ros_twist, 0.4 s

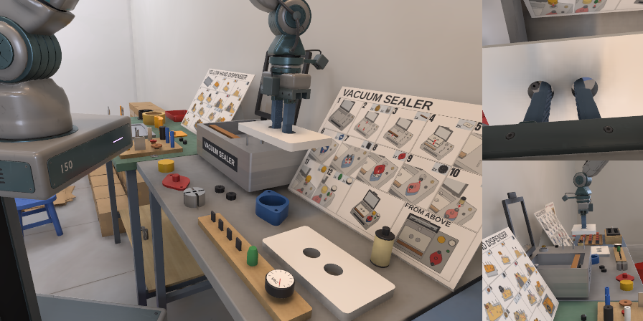R 572 94 182, 1 0 -100, 60 -80 1, 27. Camera 559 -583 337, -10 94 -32, 99 12 3

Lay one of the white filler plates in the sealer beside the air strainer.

twist: {linear: {x: -0.087, y: 0.253, z: 0.041}, angular: {x: -0.01, y: 0.00, z: -0.03}}
gripper: {position: 0.001}
